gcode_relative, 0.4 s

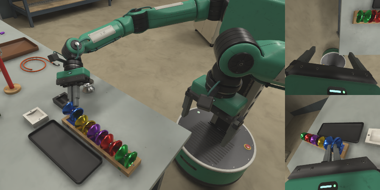R 866 -250 81, 43 71 -56, 67 -67 -33, 7. L 689 140 199, 0 0 -100, 0 -100 0, 110. Camera 1040 260 569, -54 -54 -65, -75 66 7

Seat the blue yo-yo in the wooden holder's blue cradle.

T1 G91 G1 X0.0 Y0.7 Z-10.4 A0.5 B0.2 C0.0 S0.0
